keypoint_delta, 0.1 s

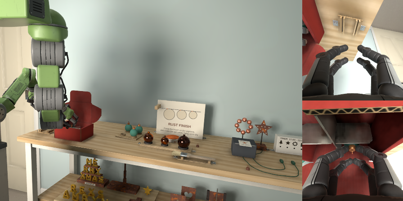R -489 402 1424, 19 74 64, -96 0 28, 13, tips 18 -15 146, 18 14 146, -18 6 146, -18 -6 146. L -687 314 1432, 6 87 49, -99 0 12, 21, tips 18 19 147, 18 -19 146, -18 -19 147, -18 19 147. Base. Camera 477, 1 16 99, 100 -5 0

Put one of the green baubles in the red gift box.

R500500500496500502505500499 L500500500495500501504500500i500500500m500500500r500500500 B500500500
